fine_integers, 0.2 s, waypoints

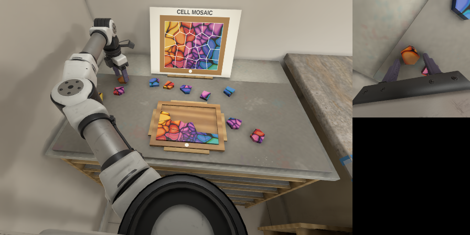R 842 329 50, 0 0 -100, -60 -80 0, 61. Base. Head 5 53. Camera 244 7 547, 60 5 -80, 9 -100 0
84196,32932,4966,29822,-9871,76,6076,0,0,0,915,9268

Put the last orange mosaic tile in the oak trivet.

84095,32924,4164,29823,-9874,89,6076,-13,-10,2,887,9255
